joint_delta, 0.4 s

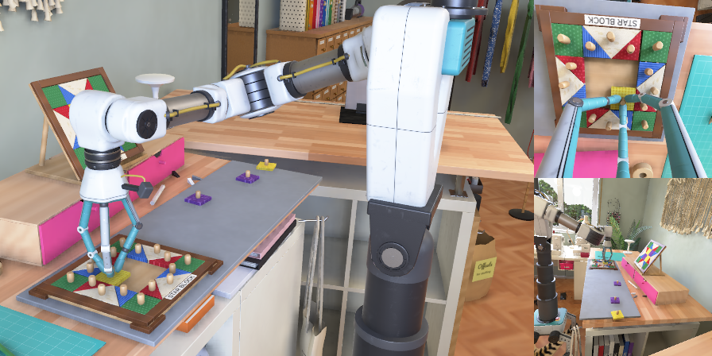R joints 67 11 -86 98 67 -94 22, 513 85 38, 0 0 -100, 43 90 0, 7, tips 0 -11 198, 9 5 199, -8 5 199. Torso joints 500. Base. Camera -98 801 572, 37 -86 -36, -91 -41 4

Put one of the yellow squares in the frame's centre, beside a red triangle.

R498499498496498503498506t500497500i503502500m497502500 B500500500
